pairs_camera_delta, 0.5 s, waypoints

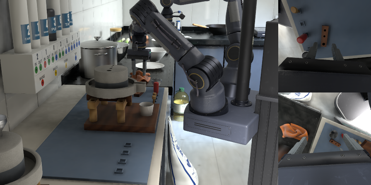R 138 -254 1867, -1 96 30, 35 28 -89, 110. L 0 -99 1781, 0 96 30, -95 -9 30, 42. Base. Camera 565, 0 -95 -30

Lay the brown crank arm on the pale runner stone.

R: position x=+29 y=-12 z=+48 rotation rx=+0.2 ry=+3.5 rz=+0.3 | L: position x=+3 y=+49 z=+20 rotation rx=+0.3 ry=+0.1 rz=+0.0 | base forward=+0 left=+0 turn_left=+0.0
